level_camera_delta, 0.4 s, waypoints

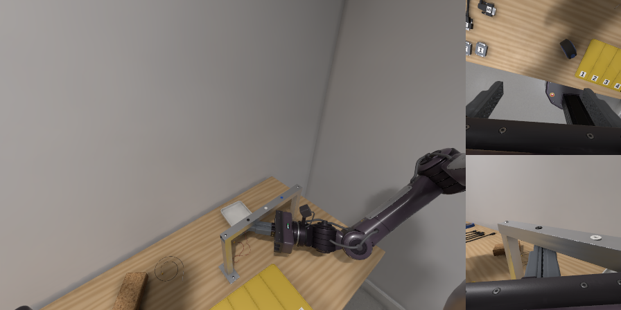R 29 515 401, -98 -5 18, 17 1 98, 0. L -217 327 30, 0 100 0, 68 0 73, 110. Base. Camera 671, -2 55 84, 100 4 0

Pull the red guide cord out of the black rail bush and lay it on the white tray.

R488514502501501500499 L502500500500500500500 B500500500
